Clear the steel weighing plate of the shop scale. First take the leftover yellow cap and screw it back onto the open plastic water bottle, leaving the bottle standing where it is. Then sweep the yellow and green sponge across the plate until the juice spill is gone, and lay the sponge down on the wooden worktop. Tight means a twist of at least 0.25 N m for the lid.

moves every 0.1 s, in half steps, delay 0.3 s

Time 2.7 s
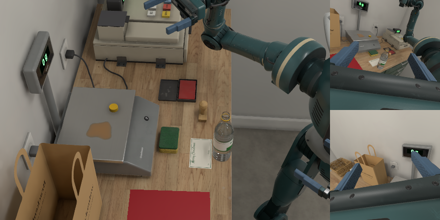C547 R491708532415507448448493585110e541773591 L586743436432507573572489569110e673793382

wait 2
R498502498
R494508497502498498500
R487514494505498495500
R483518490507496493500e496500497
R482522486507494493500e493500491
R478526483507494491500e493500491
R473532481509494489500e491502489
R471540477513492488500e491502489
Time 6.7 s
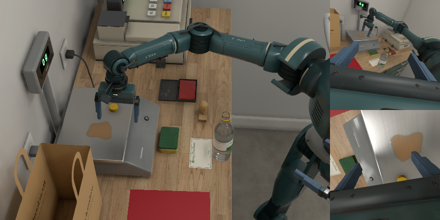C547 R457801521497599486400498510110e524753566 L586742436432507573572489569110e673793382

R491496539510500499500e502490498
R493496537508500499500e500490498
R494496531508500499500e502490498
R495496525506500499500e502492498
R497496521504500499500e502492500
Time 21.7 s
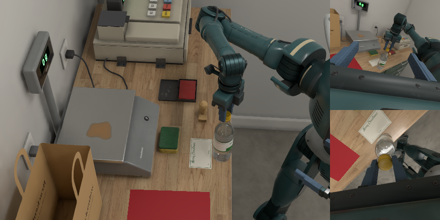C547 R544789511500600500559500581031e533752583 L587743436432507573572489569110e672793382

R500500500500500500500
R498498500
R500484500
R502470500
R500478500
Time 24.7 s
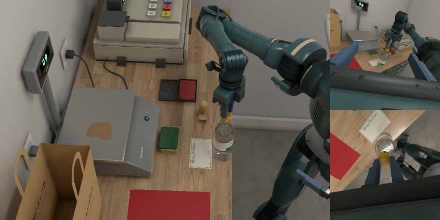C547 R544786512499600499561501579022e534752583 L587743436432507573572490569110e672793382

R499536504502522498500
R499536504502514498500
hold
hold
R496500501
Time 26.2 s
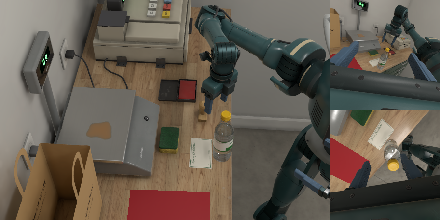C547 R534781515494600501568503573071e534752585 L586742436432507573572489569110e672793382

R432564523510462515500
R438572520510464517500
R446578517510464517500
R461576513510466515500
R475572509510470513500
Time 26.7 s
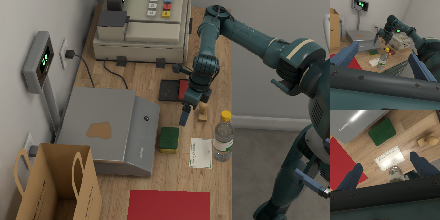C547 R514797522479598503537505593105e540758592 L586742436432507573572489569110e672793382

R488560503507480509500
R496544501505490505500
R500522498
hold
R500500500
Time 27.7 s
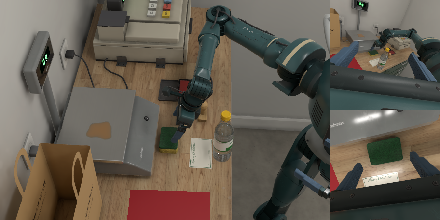C547 R504819525466594504508498600105e542760594 L586743436432507573572489569110e672793382

R484552502
R484550502498500500500
R488540502
R490528501
R494518501
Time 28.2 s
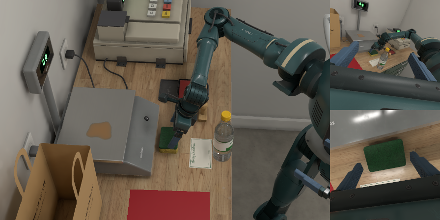C547 R501829525465594503509500600105e541761593 L586743436432507573572489569110e672793382

R498510500
hold
hold
R500500500500500498465
hold
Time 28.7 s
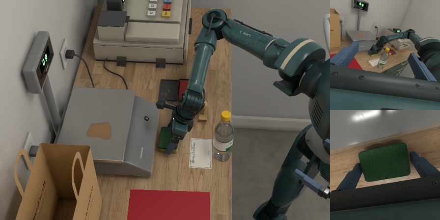C547 R499836525465594503509500600105e540762592 L586743436432507573572489569110e672793382

hold
hold
hold
hold
hold
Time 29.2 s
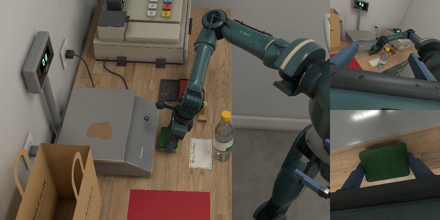C547 R499836525466594502509501600086e540762592 L586743436432507573572489569110e672793382

hold
R500480500
R498454500
R498432498
R498416498500502500500
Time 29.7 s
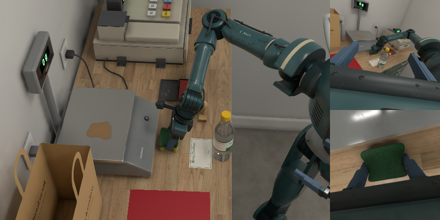C547 R499836525466594503509500600072e540762592 L586743436432507573572489569110e672793382

R490404499500504500500
R482404498500504500500
R465412494500504500500
R446424491500504500500e474484471 Le500500500
R426448487502506500500
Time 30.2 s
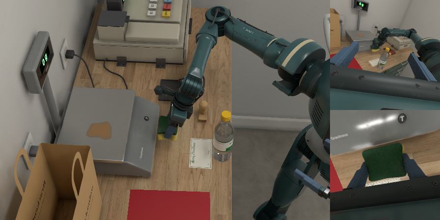C547 R498817525466594503510501599072e542760594 L586743436432507573572489569110e672793382

R409474485
R403500484500504502500
R403514486500504502500
R414526487500504502500
R426534487500504502500
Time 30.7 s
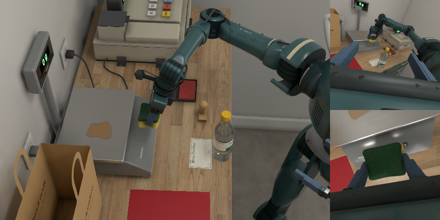C547 R481799522467594505514500599072e534756585 L586743436432507573572489569110e672793382

R444532491
R463526495500502502500
R482516498
hold
R500502500
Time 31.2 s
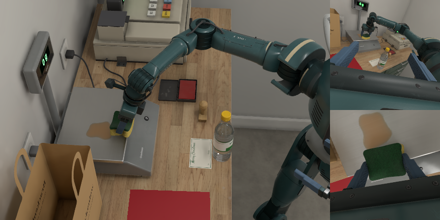C547 R460806518467594506518500598072e526757572 L586743436432507573572489569110e672793382

hold
R500502500
R501512504
R501522506
R501522504
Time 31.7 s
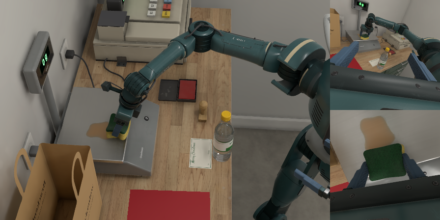C547 R457808518466594506518500598072e526757570 L586743436432507573572489569110e672793382

R498518502
R488508503
R477504507
R461504509
R451504510
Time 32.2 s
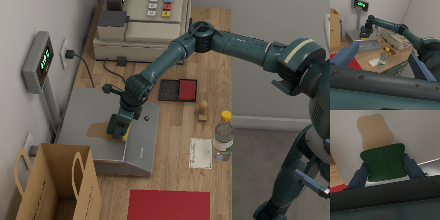C547 R457811519466594506518501598072e526758571 L586743436432507573572489569110e672793382

R443504511
R437504512
R435504514
R435502510500500502500
R441502497
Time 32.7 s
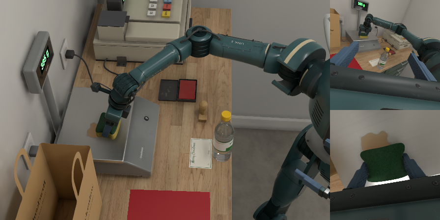C547 R447811521467594506518500598072e523758564 L586743436432507573572489569110e672793382

R454502484
R493504475
R533504472
R554504479
R562506482
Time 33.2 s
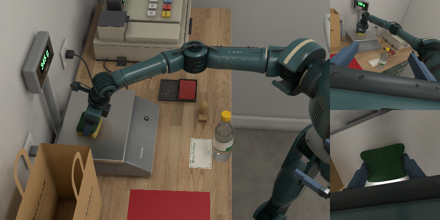C547 R431812521467594506518501598072e519759545 L586743436432507573572489569110e672793382

R564506484
R565504486
R561504488
R555506491
R543506492
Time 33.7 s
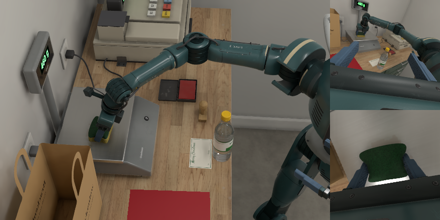C547 R444812515465594506518501598072e522759559 L586743436432507573572489569110e672793382

R533504494
R520504496
hold
hold
hold
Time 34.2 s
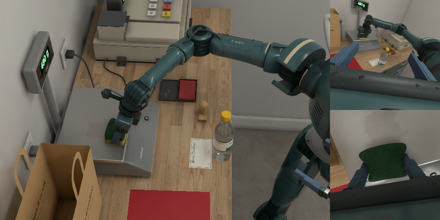C547 R457811513465593506518501598072e524759567 L586743436432507573572489569110e672793382

R514484502
R533468508500498498500
R556460515500496498500
R577462520500496498500
R592480525500496498500
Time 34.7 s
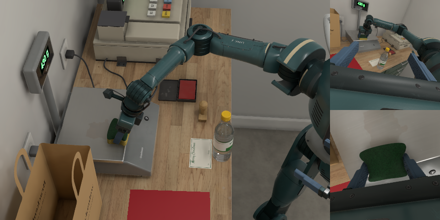C547 R459810513466594506518500598072e525758568 L586743436432507573572489569110e672793382

R600500526500494498500
R602520527500494498500
R596538526500494498500
R577566520499494496500
R556586513499496496500
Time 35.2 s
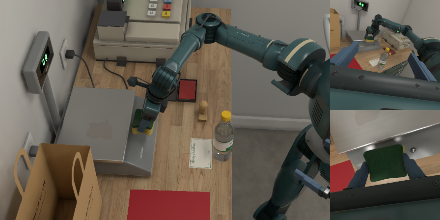C547 R481803519466594504514500599072e533758583 L586743436432507573572489569110e672793382

R535592508500496498500
R519586506
R510572503
R504558501
R502540500
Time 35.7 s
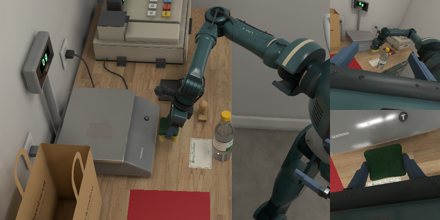C547 R500824525467594503509500600072e541761593 L586743436432507573572489569110e672793382

R500524500
R500514500
hold
hold
hold
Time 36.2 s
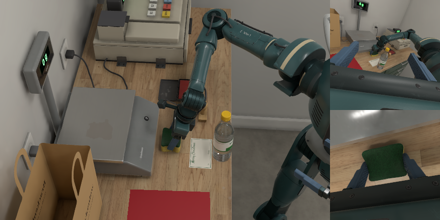C547 R501835525467594502509501600072e540762592 L586743436432507573572489569110e672793382

R500500500500500500531
hold
hold
hold
hold
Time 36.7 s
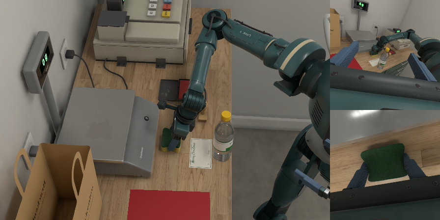C547 R501836525467594502509501600072e540762592 L586743436432507573572489569110e672793382

hold
R500500500
hold
R504492499
R508474499
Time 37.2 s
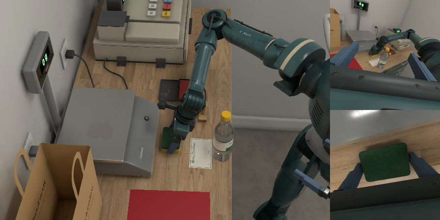C547 R501836525467594502509501600103e540762592 L586743436432507573572489569110e672793382

R514452500
R522434499
R524424499
R524418499
R522424499
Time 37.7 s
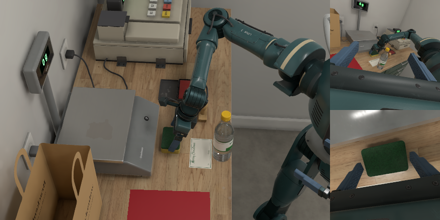C547 R503830525467594502509501600103e541761594 L586743436432507573572489569110e672793382

R518436500
R512454500
hold
hold
R498500500
